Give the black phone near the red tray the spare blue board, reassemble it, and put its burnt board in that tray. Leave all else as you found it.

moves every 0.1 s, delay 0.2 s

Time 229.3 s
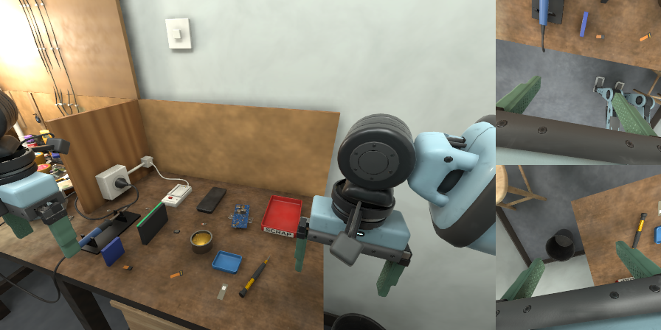C528 R537577306500600500406500533110e598534261 L417571317500600500594500466110e361543270 E520527

hold
B503502501
B512509502
B523517504
B532524505
B539528506
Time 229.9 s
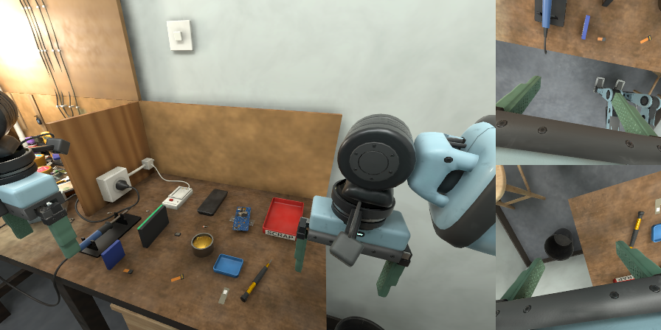C528 R537577306500600501406500533110e598534261 L417570317500600500594500466110e361543271 E520527

B541530507
B539529507
B534525506
B525518504
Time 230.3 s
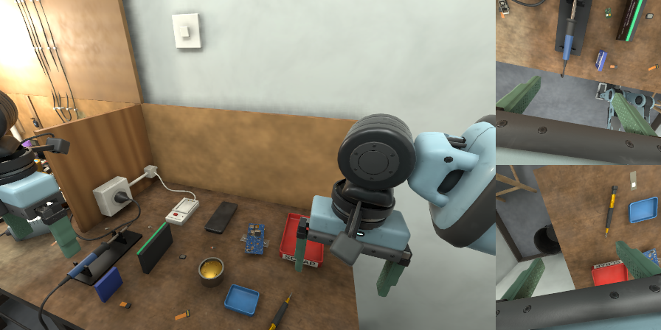C528 R537577305500600500406500533110e598533260 L417571317500600500594500466110e361543270 E520527

B515511502
hold
hold
hold
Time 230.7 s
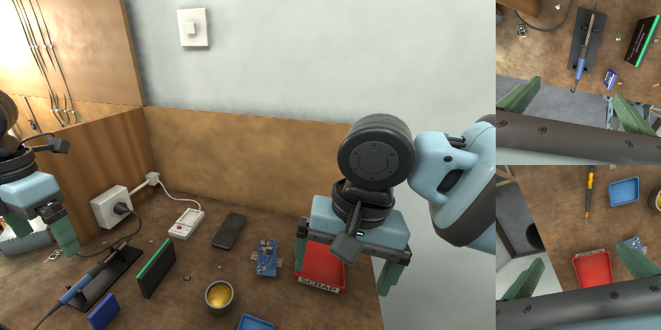C528 R537577305501600500406501533110e598533260 L417571316500600500594500466110e362543269 E520527

hold
hold
hold
hold
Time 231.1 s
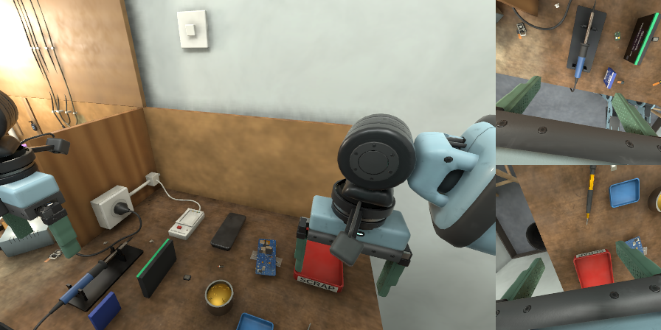C528 R537577306500600500406500533110e598534260 L417571317500600500594500466110e361543270 E520527

E499501
E491513
E476537
E460560
E455568
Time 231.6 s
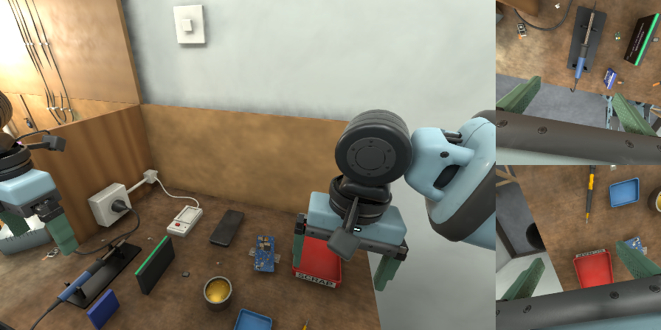C531 R534576307500600500405500530110e597532264 L414570314500600500595500469110e360542265 E518530

E465553
hold
hold
hold
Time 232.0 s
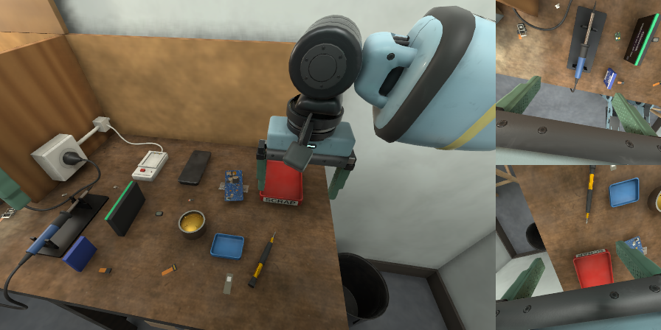C545 R521571314500600500401500514110e590527282 L401564301500600500599500485110e356537244 E508544

hold
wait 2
R500500500500479500500 L508500508500500500495
R500499500500457500500 L518500517500500500487
R500499500500450500500 L527500525
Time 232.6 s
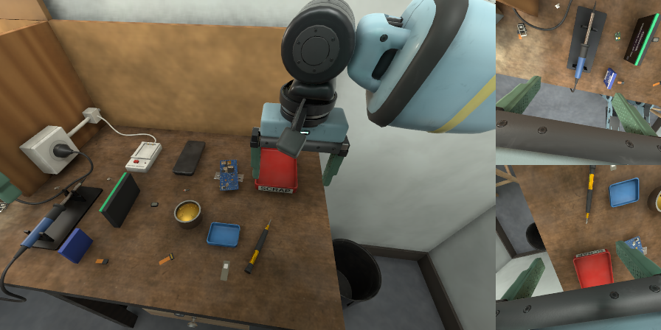C546 R520570314500600500400500509110e589528283 L401564301500600500599500486110e356536245 E508545

R500499500500449500500e501503500 L532500530500500500492
R500499500500449500500 L534500533
R500499500500449500500 L535500533500500500491
R500500500500449500500e499502501 L536500533e526490539
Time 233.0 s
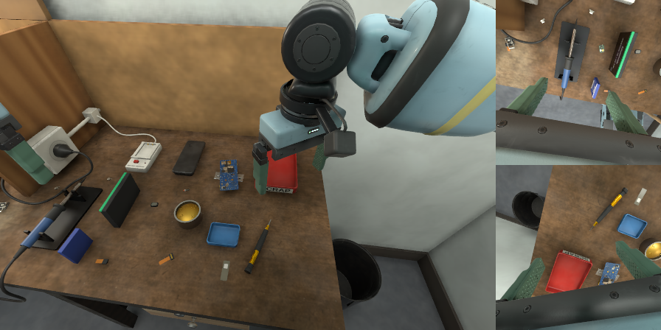C546 R520570314500600500422500438110e589529283 L413564312500600499599500486089e363532261 E508545

R500499500500450500500 L536502534501500500496e527491535
R500499500500450500500 L536504534e530492534
R500499500500449500500 L535506533e531496532
R500499500500449500500 L535508533e533496530
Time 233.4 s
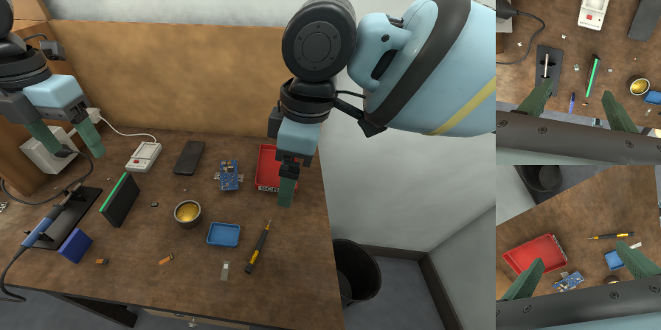C546 R520569314500600500488500401110e589531283 L429565327500600500599500486076e376528278 E508545

R500499500500450500500e501496499 L535510533500499499500
R500500500500450500500e502491498 L535511533
R500499500500449500500 L535512533
R500499500500449500500 L534513533
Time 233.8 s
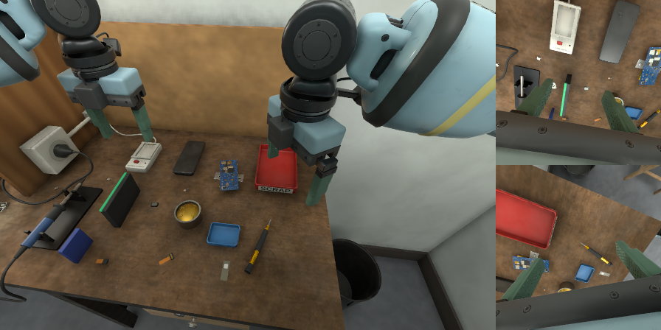C546 R520569314500600500561500421110e589529283 L445569342500600499599500487076e392527291 E508545

R500499500500450500500e500501500 L533515532
R500499500500450500500 L528521527
R500499500501453501500 L521527521
R500500503506470501500 L511527512
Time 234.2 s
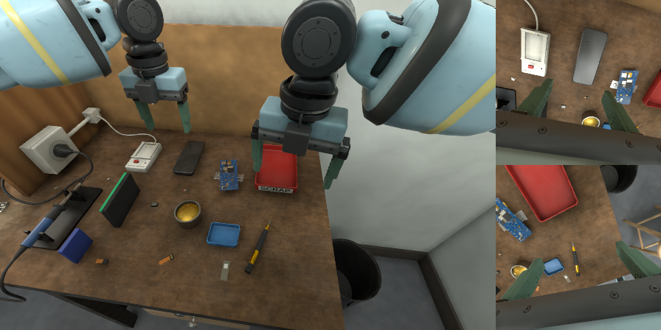C546 R520569314501600500599499486110e588530283 L460576356500600499599500487076e409530300 E508545

R500500505512490502495 L504522505
R500500506515499503500 L501512501
R501500507516500504497 L500504500
R502500507517500504500
